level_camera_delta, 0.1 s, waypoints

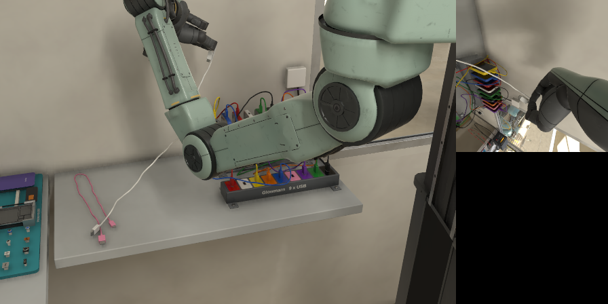R -37 380 1261, 83 50 25, -38 16 91, 0, tips 23 48 130, 25 62 131, 9 55 75, -14 51 67. Camera 1612, 0 47 88, 100 1 0

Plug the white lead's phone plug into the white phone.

R556472523521528490500t505531476i507473476m500500499r500500500
